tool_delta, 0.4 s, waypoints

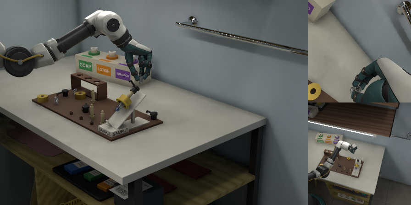R -47 536 1682, 16 97 -18, 73 1 69, 8, tips 15 34 124, 24 57 126, 6 58 125, -10 40 58, -21 40 53. Base. Camera 1469, 0 35 94, 100 0 0

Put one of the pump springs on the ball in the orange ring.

R502530454503500511492t502512497i499493498m500495498r500501498l500501499 B500500500
